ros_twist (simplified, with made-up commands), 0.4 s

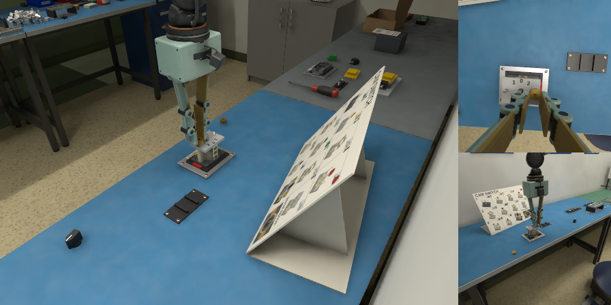R 694 403 103, 0 0 -100, -56 -83 0, 20. Base. Camera 865 -277 553, -10 80 -59, 99 12 -1

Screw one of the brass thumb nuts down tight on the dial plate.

twist: {linear: {x: 0.001, y: -0.002, z: 0.000}, angular: {x: 0.00, y: 0.00, z: -0.01}}
gripper: {position: 0.035}
cmd_vel: {linear: {x: 0.000, y: 0.000}, angular: {z: 0.000}}
